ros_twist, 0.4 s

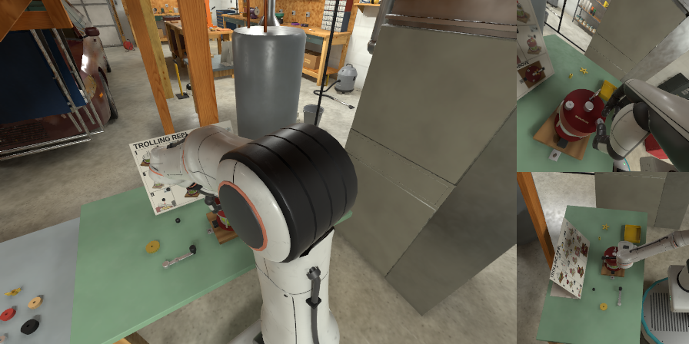R 492 -96 143, 1 -4 -100, -13 -99 4, 8, tips 24 46 155, 25 87 157, 9 63 96, -14 58 84, -31 56 76. Base. Camera 12 109 722, 64 -43 -63, -56 -83 0

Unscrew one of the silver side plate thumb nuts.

twist: {linear: {x: 0.003, y: 0.008, z: -0.001}, angular: {x: 0.00, y: 0.00, z: -2.19}}
gripper: {position: 0.007}
thumb: {thumb_x: 0.000, thumb_y: 0.002, thumb_z: 0.000}
index: {index_x: -0.001, index_y: -0.002, index_z: -0.002}
middle: {middle_x: -0.002, middle_y: -0.001, middle_z: 0.017}
ring: {ring_x: -0.001, ring_y: 0.003, ring_z: 0.016}
little: {little_x: -0.002, little_y: 0.002, little_z: 0.008}
cmd_vel: {linear: {x: 0.000, y: 0.000}, angular: {z: 0.000}}
